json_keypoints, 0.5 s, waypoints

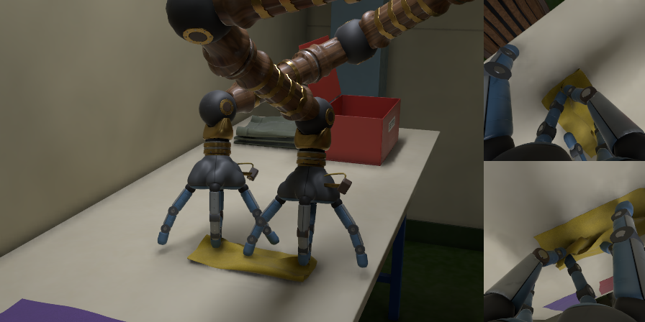R 618 -36 31, -11 32 -94, -32 88 34, 0, tips 0 -8 180, 124 0 174, 0 9 179, -116 0 177. L 417 -24 32, -5 34 -94, -13 93 34, 0, tips 0 12 181, 115 0 177, 0 -6 181, -116 0 177. Base. Camera 93 1128 589, 36 -89 -29, -93 -37 -1
{"right": {"points": [631.5, -74.6, 143.4, 621.2, -44.4, 27.3, 614.9, -26.7, 34.2], "thumb": [0.0, -8.4, 179.7], "index": [124.1, 0.0, 174.1], "middle": [0.0, 9.0, 179.5], "ring": [-115.7, 0.1, 177.1]}, "left": {"points": [422.9, -64.5, 144.4, 416.1, -14.6, 35.0, 418.7, -33.2, 28.2], "thumb": [0.0, 11.7, 181.4], "index": [115.4, 0.0, 177.0], "middle": [0.2, -5.6, 181.4], "ring": [-115.7, 0.0, 176.9]}, "base": [0.0, 0.0, 0.000]}

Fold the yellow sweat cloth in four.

{"right": {"points": [631.2, -92.6, 158.2, 625.9, -77.0, 36.5, 609.4, -30.9, 54.3], "thumb": [0.0, -25.1, 178.3], "index": [145.7, 0.0, 157.5], "middle": [0.0, 25.3, 178.4], "ring": [-145.7, 0.1, 157.4]}, "left": {"points": [421.7, -83.9, 159.6, 413.2, -18.7, 55.7, 420.3, -68.9, 37.5], "thumb": [0.0, 26.1, 178.6], "index": [146.4, 0.0, 157.2], "middle": [0.2, -26.2, 178.2], "ring": [-145.6, 0.0, 157.6]}, "base": [0.0, 0.1, 0.000]}
